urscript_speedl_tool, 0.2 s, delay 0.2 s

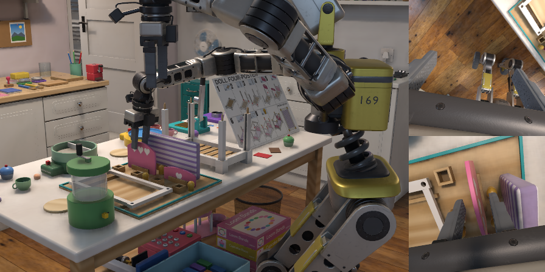R -211 481 1603, -12 99 9, 64 0 77, 35. L -102 180 1105, 0 100 0, 11 0 99, 110. Base. Camera 580, 0 27 96, 100 0 0

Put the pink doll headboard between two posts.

speedl(in_tool([0.000, -0.002, 0.003, 0.00, 0.00, 0.00]), a=5) # right
rq_move(173) # right
speedl(in_tool([0.000, 0.000, 0.000, 0.00, 0.00, 0.00]), a=5) # left
rq_move(0) # left
set_base([0.000, 0.000, 0.00])
